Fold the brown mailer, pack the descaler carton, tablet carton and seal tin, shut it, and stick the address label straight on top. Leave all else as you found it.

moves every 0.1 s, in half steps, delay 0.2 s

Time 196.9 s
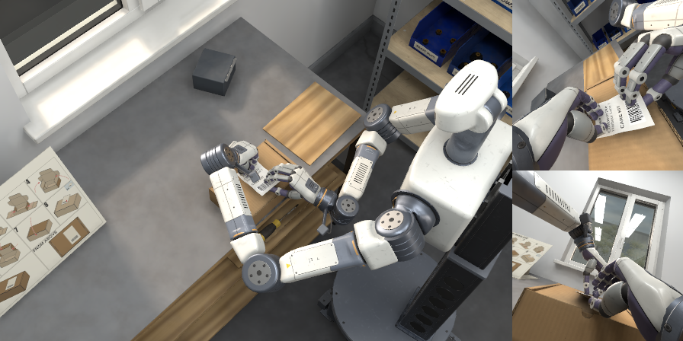C560 R517903476414543528468413538024t513525624i521564626m503565625r488565622l473565609e604904528 L500908490505600500446502416014t518467624i521438625m504439625r487437622l472436609e510875398

R522498476t504502500 Lt495505501
R518496478e510514482 Lt495506501m499495502
R512498486t501503501 Lt494507501
Rt499503501 Lt494508502m500494502
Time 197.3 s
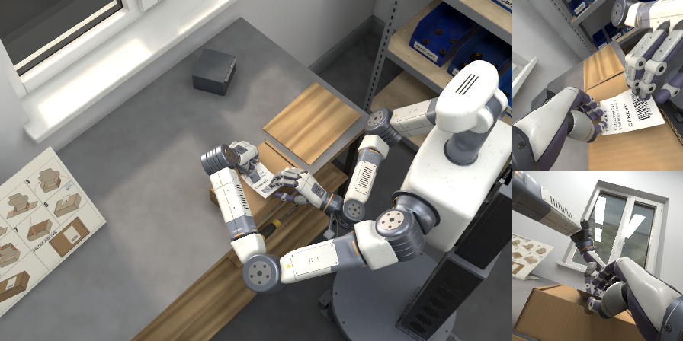C560 R522903471414543527468413538024t516526624i521565625m504565625r488566622l473567609e604906525 L501908490505600500446503416010t517464623i521438625m504440625r487437622l472436609e511875398

Lt494509502
Rt499501500
Lt493510502
Lt493511502i501500500m500494503
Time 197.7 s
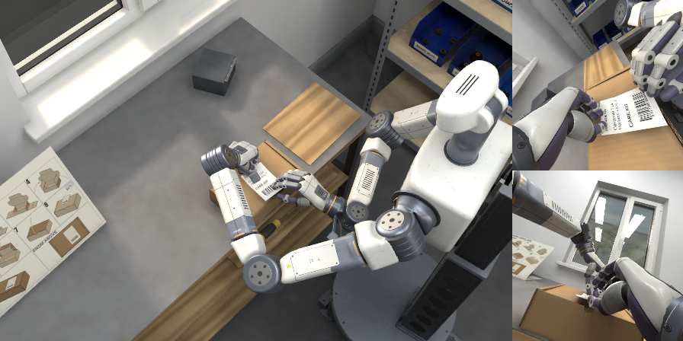C560 R523902470414543527468413539021t516529625i521565625m504565625r488566622l473567609e606907524 L501908490505600500446503416011t517464623i521438625m504439625r487437622l472436609e511875398

R494504504 Lt493512502
R492504504 Lt492513502
Lt492514502
hold
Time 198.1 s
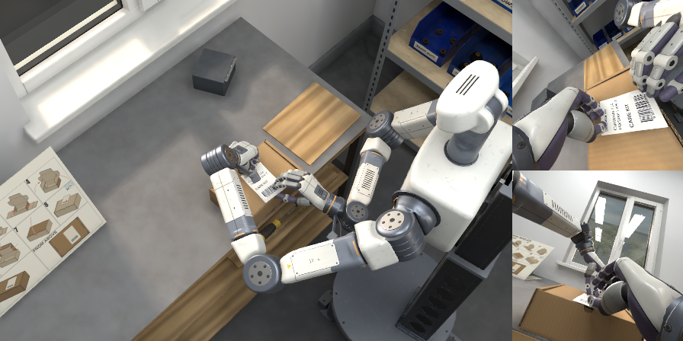C560 R523903470414543527468413539021t515528624i521565625m504565625r488566622l473567609e606907524 L501908490505600500446503416011t517464623i522438625m504439625r487437622l472436609e511875398

Lt492515502i499500500m500493503
Lt492515502
Lt492516502
L490524498t491516502
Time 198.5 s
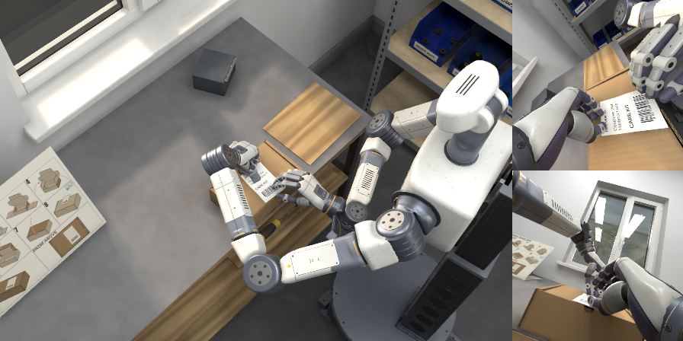C560 R522903470414543527468413539021t515528624i521565625m504565625r488566622l473567609e606907524 L501908491505600500446503416012t516465623i521438625m504439625r487437622l472436609e511875398

L486524498m500493503
R494504502 L484524498t491516502
L482524498t492516502m500493503
L480524500t492516502
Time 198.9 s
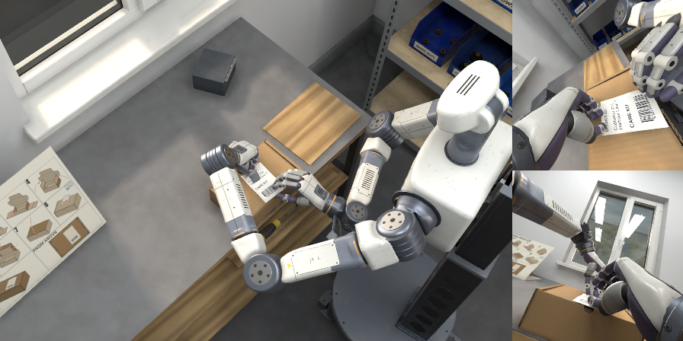C560 R523903470414543527468413539021t515528624i521565625m504565625r488566622l473567609e606907524 L500908491505600500446503416014t515467624i521438625m504438625r487437622l472436609e510875398

L480526500
L482526498m499496502
L482526498t492513501
Lt492512501m499498502
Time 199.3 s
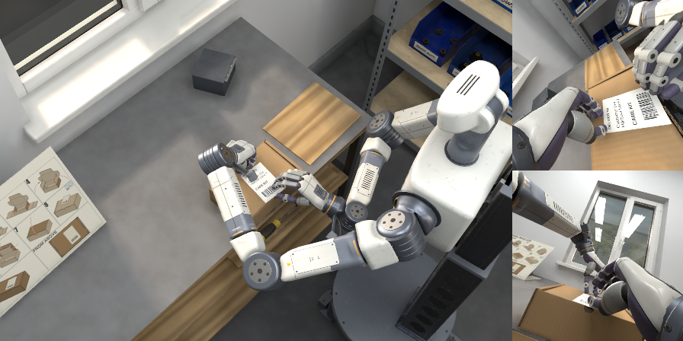C560 R522903470414543527468413539021t515528624i521565625m504565625r488566622l473567609e606907524 L499908491505600500446503416018t515470625i521438625m505435626r487437622l472436609e510875399

hold
Lt492510501m499499501
Lm499500501
L490522498t493509500
L500508502498500502500t493508500m499501500
L516494510496504508500t493507500
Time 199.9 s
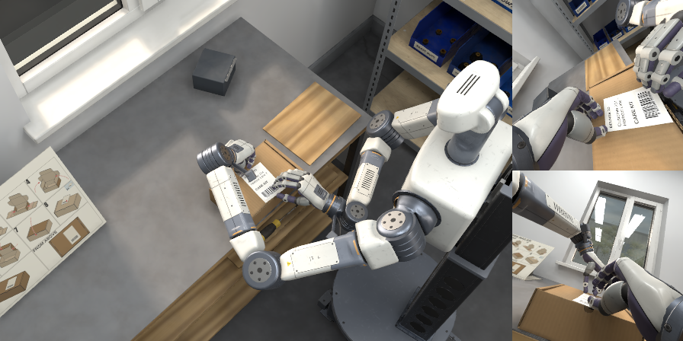C560 R522903470414543527468413539021t515528624i521565625m504565625r488566622l473567609e606907524 L498908491505600500446503416020t515472625i521438625m504435627r487437622l472436609e510875400

L536488518496508516500t499500500
L552486527498510522500t504493500m501501500
L556494527498512524500t506491499m501501499
L544504521498510520500t505493499
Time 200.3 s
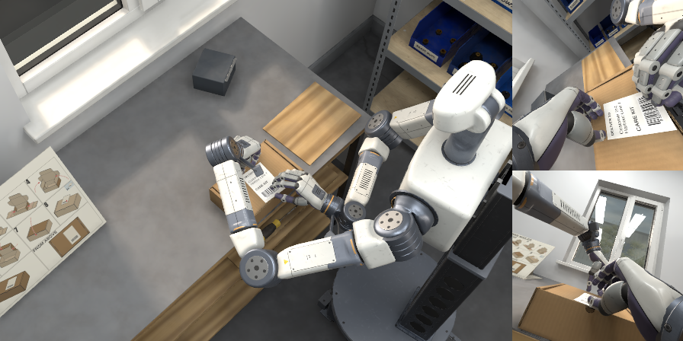C560 R521903471414544527468414539021t515528624i521565625m504565625r488566622l473567609e605907524 L503907494497600498443496418025t509477625i521438625m503436626r487437622l472436609e510874401

L522512510498506512500t503496499m500501499
L506514502
L496510496
L492506490
